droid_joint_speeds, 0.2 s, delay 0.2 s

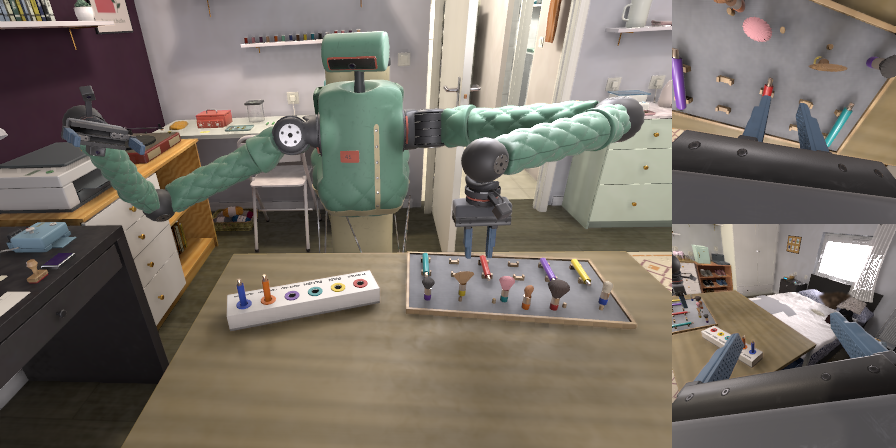R joints 18 64 25 112 111 -57 137, 665 -548 351, 74 67 -7, 64 -67 37, 110. L joints 105 51 -98 113 -83 90 56, 716 223 84, 5 4 -100, -10 -99 -4, 33. Torso joints 451. Base. Camera 1467 -62 555, -89 -3 -46, -1 100 -5

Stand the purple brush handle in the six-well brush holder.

[0.00, -0.01, 0.00, 0.00, 0.00, 0.00, 0.00, 0.00, -0.02, 0.18, -0.08, -0.31, 0.30, 0.40, -0.56, 0.70, 0.003, 0.000, 0.000, 0.00]
